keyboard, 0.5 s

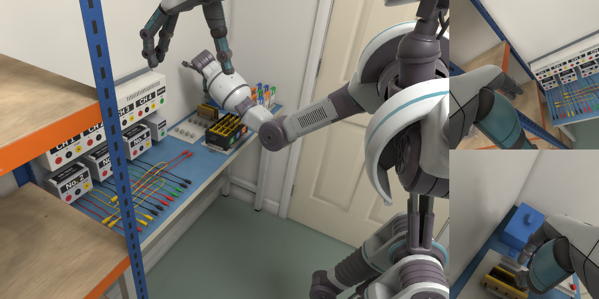R -35 737 1465, -6 100 4, 52 0 86, 12, tips 21 41 153, 30 74 154, 6 74 155. L -53 234 616, 0 100 0, 96 0 -28, 119, tips 21 14 152, 30 -130 154, 6 -130 154. Base. Camera 1651, 2 58 81, 100 -4 0

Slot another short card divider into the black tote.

R> f37 s1 x5 thumb 0 4 0 index 0 -4 0 middle 0 -5 0
